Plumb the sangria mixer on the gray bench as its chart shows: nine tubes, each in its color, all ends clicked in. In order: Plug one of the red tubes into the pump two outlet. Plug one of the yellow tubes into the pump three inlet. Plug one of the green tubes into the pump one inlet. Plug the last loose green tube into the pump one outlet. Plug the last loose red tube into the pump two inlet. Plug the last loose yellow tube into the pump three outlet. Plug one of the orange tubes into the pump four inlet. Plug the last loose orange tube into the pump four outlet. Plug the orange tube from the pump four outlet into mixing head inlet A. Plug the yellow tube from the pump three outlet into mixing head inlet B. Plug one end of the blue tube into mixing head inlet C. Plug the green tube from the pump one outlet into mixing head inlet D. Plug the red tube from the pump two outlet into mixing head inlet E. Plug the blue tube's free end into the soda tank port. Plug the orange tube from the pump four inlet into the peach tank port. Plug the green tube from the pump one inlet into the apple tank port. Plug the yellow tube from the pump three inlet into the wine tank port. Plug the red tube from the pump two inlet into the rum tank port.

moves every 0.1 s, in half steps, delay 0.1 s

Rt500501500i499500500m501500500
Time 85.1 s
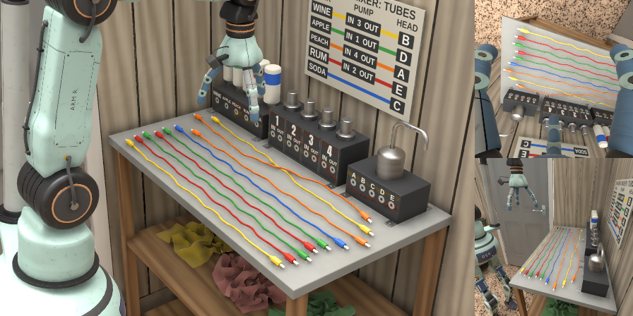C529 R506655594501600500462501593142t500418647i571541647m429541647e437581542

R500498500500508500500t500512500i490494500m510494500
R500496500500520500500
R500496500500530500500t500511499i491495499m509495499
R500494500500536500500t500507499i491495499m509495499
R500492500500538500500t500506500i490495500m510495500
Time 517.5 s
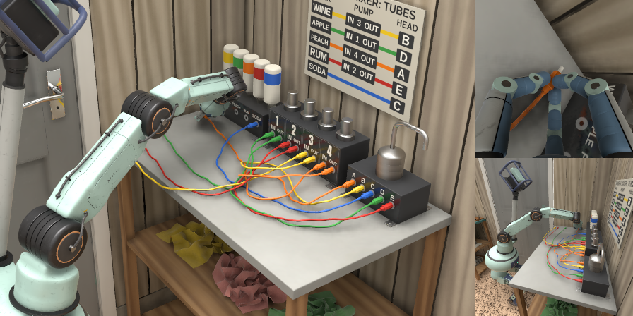C529 R481738758467568565562464570007t500486645i506503643m488509646e449688649

R500488500t500503499i502501501m502495498
R500496500t500502500m501496499
hold
hold
hold
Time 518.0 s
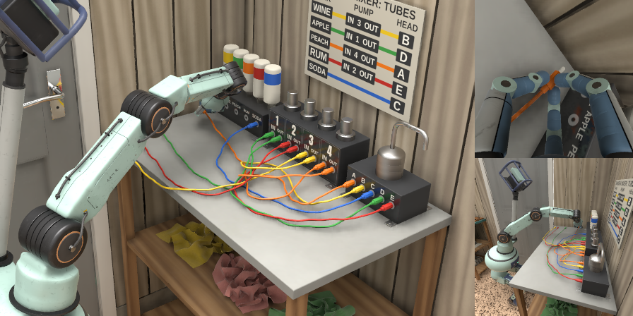C529 R481734758467568565562464570011t500485646i508505644m487508646e448688649

R498492499500508500500
R495482495500516498500
R490472492498524499500t500504498
R491468490498530499500t500503498
R489466486496534499500
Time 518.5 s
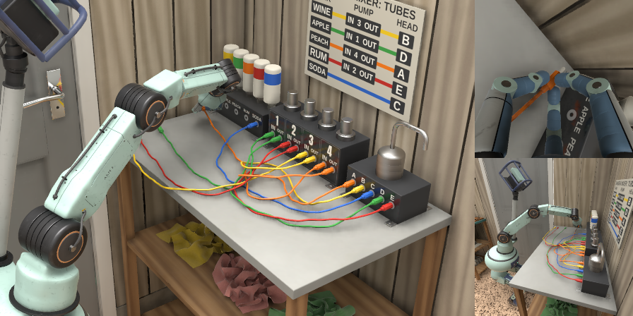C529 R480732758472569567567463565011t500485646i509505644m487508646e445681645

R488466484494536499500t500503498i499500500m503496498
R492468483492536500500t500504498i498499499m504496497
R494470481491536498500i499499500m503496498
R493474479489536498500t500502499i501500500m502497498
R495478479490538500500t500503499i501500500
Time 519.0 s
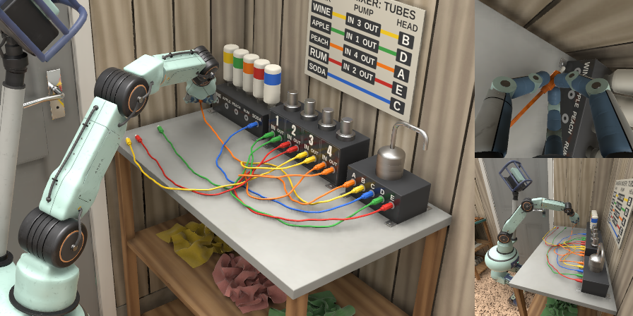C529 R478722754498572569586466539010t500485645i508505644m487508646e435667636

R499484478492538502500
R501490477494538501500t500502499m502497499
R505498478494538501500
R508502480496538501500t500503499m503496499
R512510481500538500500m503497499
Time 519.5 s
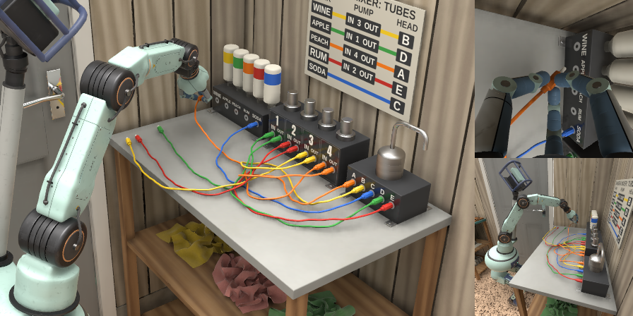C529 R479718747520577561594468509011t500485645i509505644m486508646e429661631

R514516482503538497500
R520522487503536497500
R523528493505536495500
R530534497507536494500t500502499
R536534504507534494500m503496498
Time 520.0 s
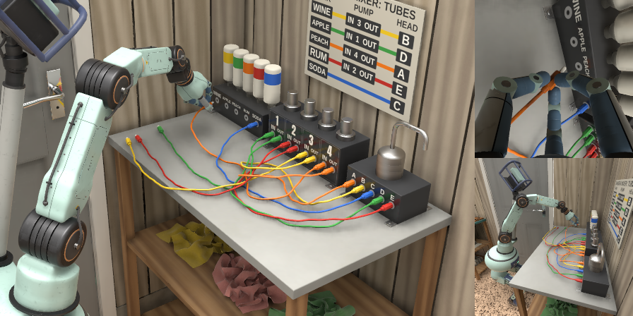C529 R484723743541574553591467476010t500486645i509505644m486509646e426660630

R540534511505530495500t500503498i499500499m504495497
R541534519504526493500t500504498i497499499m506495497
R536526521503520495500t500505498m506495497
R526516516501514498500t500506497i496498498m507494496
R514508509t500505498i498499499m505495497
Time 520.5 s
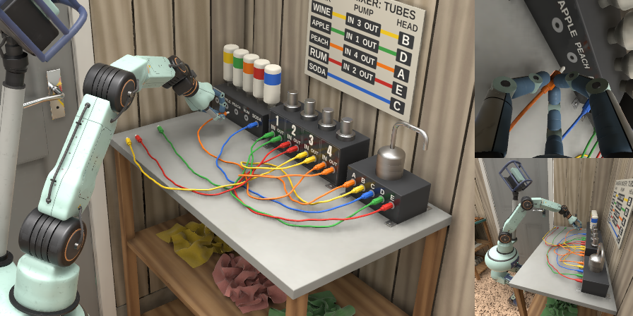C529 R494732746557570544580464452009t500486645i507504643m487508646e429667640

Rt500504498i500499500m504495497
hold
hold
R503498505501506498500
R505498513503512495500
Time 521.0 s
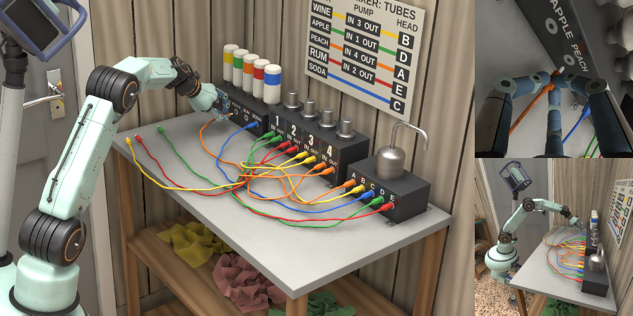C529 R496733747559569542579464450008t500486645i507503643m487508646e430669642

R508500515
R510500508502502500500
R513498503512500506500
R511498504520500514500
R511500502522500517500
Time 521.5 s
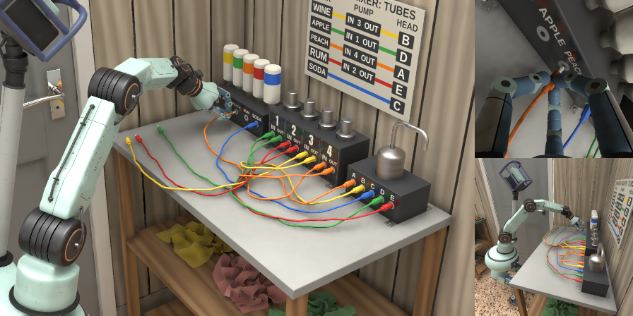C529 R499732750561567542576466444008t500486645i507503643m487508646e430671644

R511502502520500514500
R505500503502500500500
R504500507480500486500t500505498i498499499m506494497
R500500510470500478500t500506497i497499498m507493496
R500502508468500477500i496499498
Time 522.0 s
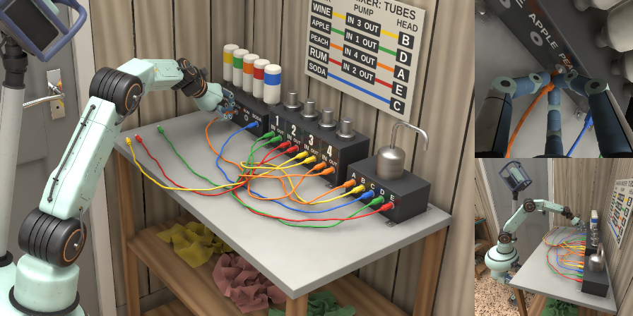C529 R500732751558567546577473442008t500486645i507503643m487508646e431671644

R502502508468500477500m508494496
R502502508471500480500i498499499
R503502503493502496500
R506502501517502510500
R508498498524500515500
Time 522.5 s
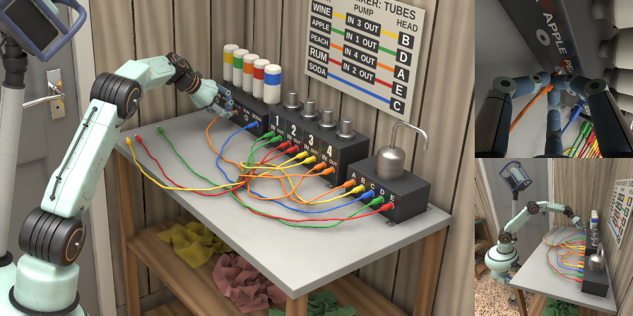C529 R500732752568566531571450451007t500486645i505503642m487508646e430677651

R506500499517500512500
R504500499510500508500
hold
hold
hold
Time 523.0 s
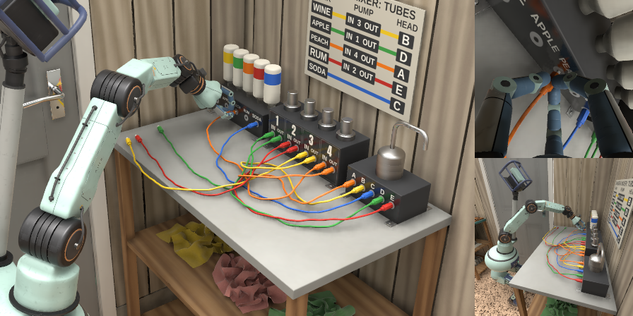C529 R501732752562567540575463445007t500486645i505503642m487508646e431673647

R500500500t500503499i499499500m504497498
R498498499t500501500i500499500m501500500
R495498497t500499500i501501500m499501500
R495500495500498500500m499500500
R489500490500496500500
R485500487498496500500
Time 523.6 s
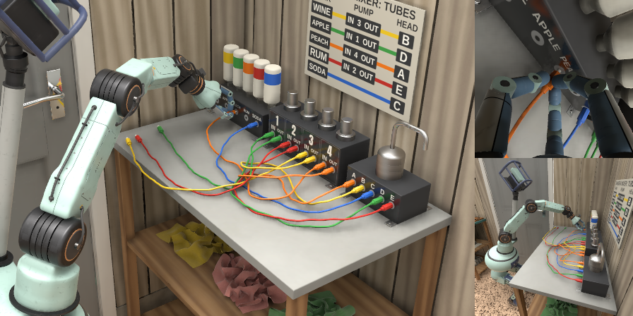C529 R500732751562567540575463445009t500485645i506502642m486510646e431672646

R483500488498496500500
R485500489i504502501
R490502492500498502500t500498501i507504503m499500500
Ri507504503
Rt500497501i506504503
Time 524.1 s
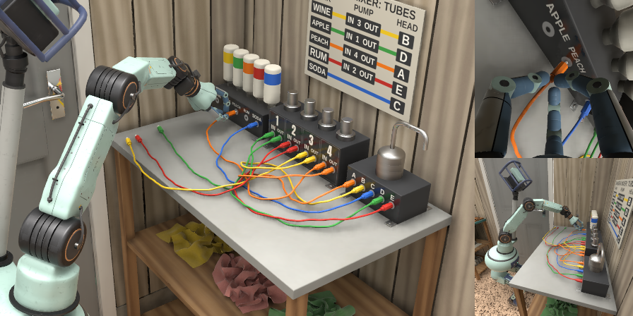C529 R496732748560568542577463448012t500485645i509505643m486509646e429669642

Rt500498501m499500501
Rt500503501i498499502m503498501
hold
R498498500t500505500i496498500m505497500
Rt500505500i495497500m505497500
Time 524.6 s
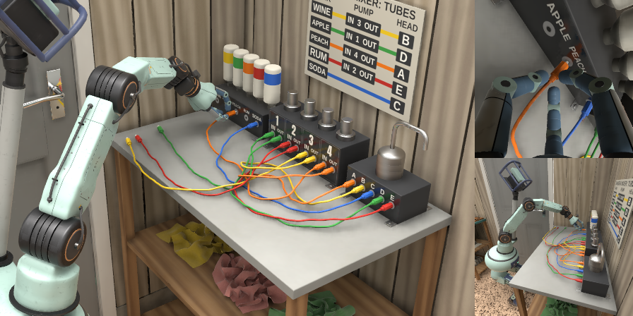C529 R496732748560568542577464448014t500485647i513507647m487508647e429669642

Rt500505500i495497500m505497500
Rt500505500i495497500m505497500
Rt500505500i494497499m506497499
Rt500505500m505497499
Rt500508496i488493493m512493493
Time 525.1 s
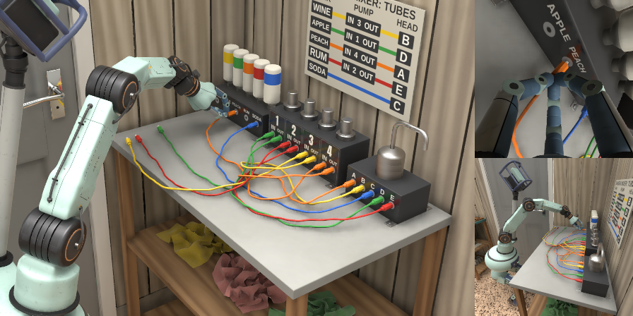C529 R496732748560568542577464448001t500491647i507504647m493504648e429669642

Rt500520487i474485480m526485480
Rt500530477i463479463m537479463
Ri464479463
Rt500525483i468481471m532482471
R502500500502500501500t500519488i474485479m526485479
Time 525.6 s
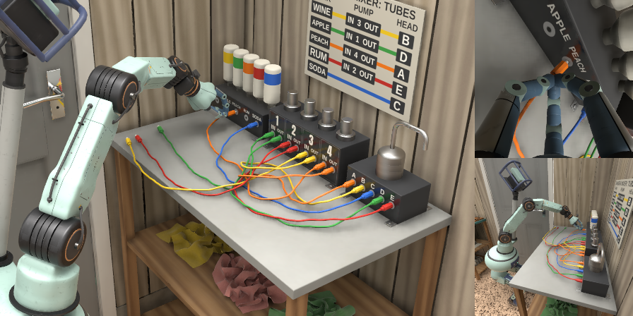C529 R496732748560568542577464448000t500495646i505503647m495503647e429669642

R504500501505500505500t500515491i480488485m520488485
R507500503507500504500t500511494i485491490m516491490
R510498506507500504500t500507497i490494494m510494494
R514498509505500503500t500506497i492495495m509495495
R519500510500500500500
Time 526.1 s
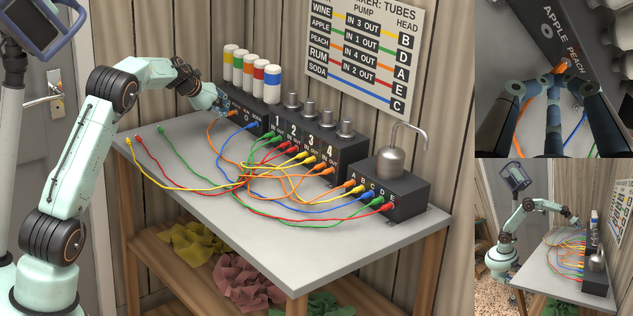C529 R496732748558568545578468447000t500493646i505503647m494503647e430668641

R513500511490500494500
R514500515483500488500
R514502517479500482500
R515504519482500484500
R515508513497500497500i491495495
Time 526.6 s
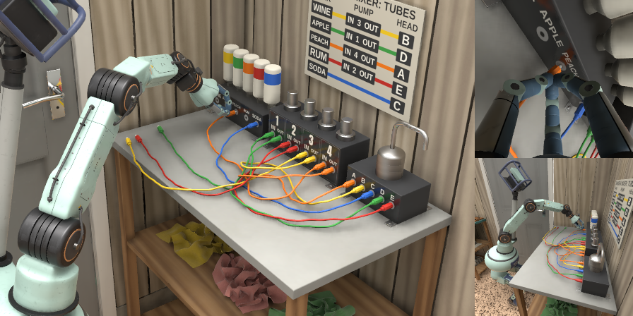C529 R498730750561569539577461449000t500492647i505503647m492502648e430672646

R504504499512500507500t500508496i490494494m511494493
R496502491514500509500t500509496i489493493m512493493
R489502488510500506500i487492492m513492492
R489500490505500503500t500510495m514491491
Rt500511494i485491490m515491490
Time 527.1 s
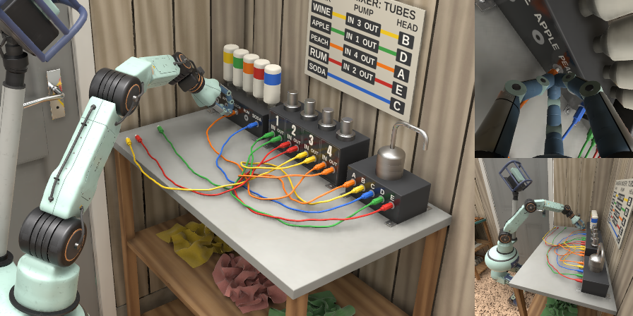C529 R499730750561568541577462448000t500494647i506504647m494504647e430671645

Ri484490490m516491490
Rt500512493i483490489m517490489
Rm518490488
R500498500t500507495i490493492m511494492
Rt500496498i502500497m500501497
R496504501500500492500t500489500i510505499m491506499
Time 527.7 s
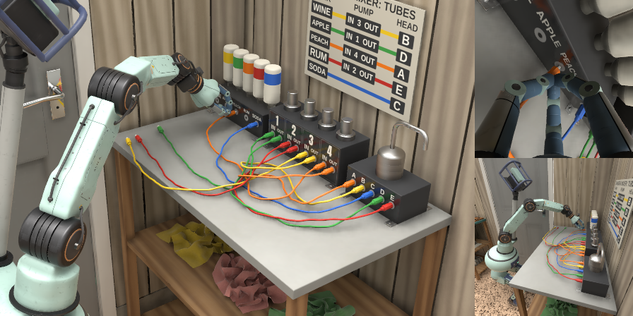C529 R499730750560568542577463448000t500493646i505503647m494503647e430670644

R492510500500500482500t500489501i510506500m491506500
R489512496498500476500
R490510494500498471500
R493512496500498471500
R497514497500498471500
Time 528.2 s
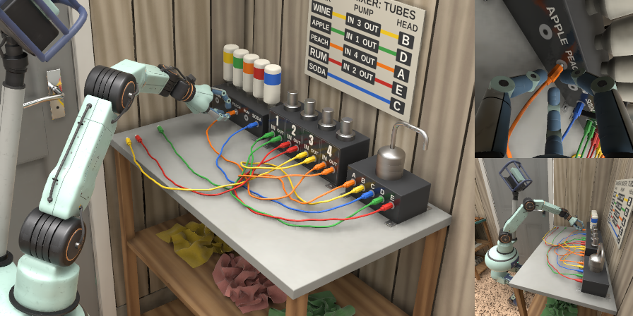C529 R497732749572555542569449449020t500481647i515509646m485509647e428669644

R501514498500496473500
R502510501501496477500
R500506502501498485500
hold
hold
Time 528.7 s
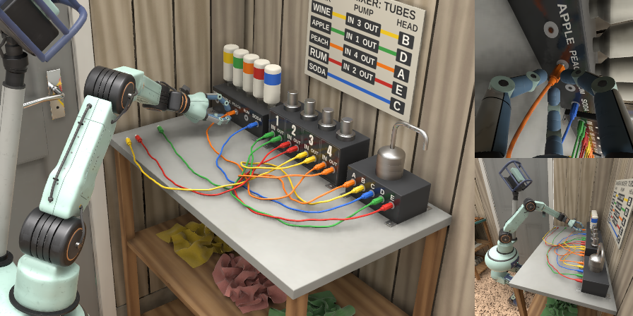C529 R497735749580541544560436451020t500481647i516509646m484509647e427671646

hold
R500498502t500506500i496498500m505497500
R499496504
R499498504t500506500i496498500
Rt500502499i499499499m502499499
Rt500505497i494496497m507496496
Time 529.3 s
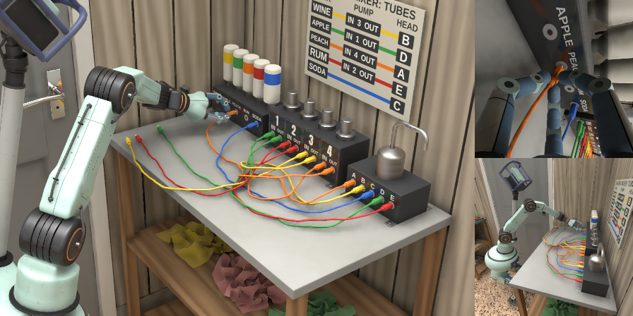C529 R497734750580541544559436451012t500486647i513508646m488507647e427671646

Rt500507496i492495496m509495495
R502498500t500506497i494496497m508495496
R504498499t500507497i494496497m509494495
R504498499505500503500t500509496i492496496m511493494
R506500499508500506500t500510495i490495494m513492492
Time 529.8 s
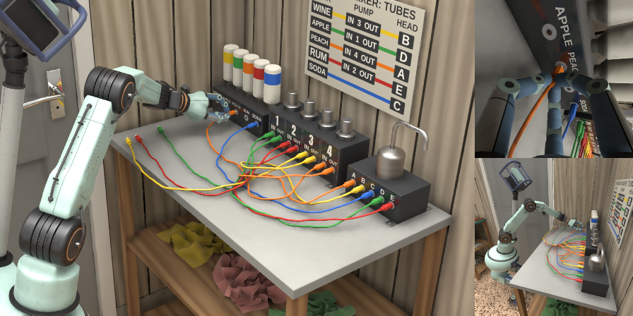C529 R497734750580541544559436451006t500488646i509505645m490506646e427671646

R508500500510500508500t500511494i489494493m514491491
R509500504510500508500t500512494i488493492m515490490
R512502507498500499500t500513493i487493491m516489489
R515502511485500489500
R515504513478500485500t500511495i490495494m513491492
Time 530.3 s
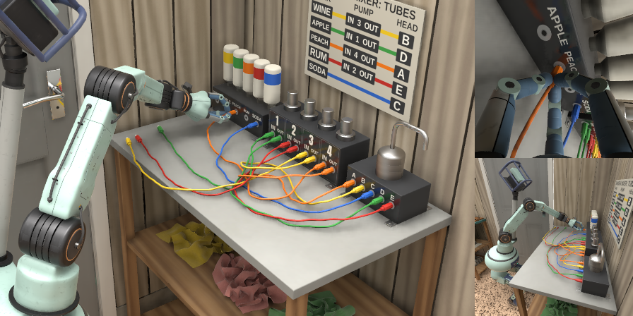C529 R498733750578542546562441448004t500489645i508504644m491506645e428670645

R517504512480500486500t500506498i495498498m508495496
R514504509495500495500t500504499i498500500m505496498
R513502505510500506500
R509502502512500507500
R504502499507500504500
